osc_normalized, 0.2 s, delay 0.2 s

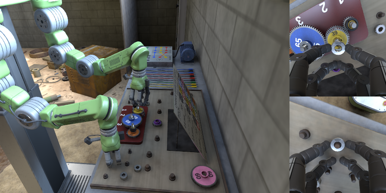R 447 -245 27, 0 0 -100, -34 94 0, 27, tips 19 -21 147, 18 22 147, -18 10 147, -18 -11 147. L 524 40 116, 0 1 -100, 44 90 1, 22, tips 19 19 146, 18 -19 146, -18 -6 146, -18 4 146. Base. Camera 653 -767 656, -11 84 -53, 99 11 -4

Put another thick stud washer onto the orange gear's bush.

[0.000, 0.000, 0.000, 0.000, 0.000, 0.000, 0.84, 0.000, 0.033, -0.010, 0.000, -0.049, -0.016, 0.000, -0.028, -0.023, 0.000, 0.027, -0.023, -0.002, -0.002, -0.047, 0.000, -0.012, 0.006, 0.88, 0.000, 0.000, 0.000, 0.000, 0.000, 0.000, 0.000, 0.000, 0.000, 0.000, 0.000, 0.000, 0.000, 0.000, 0.000]
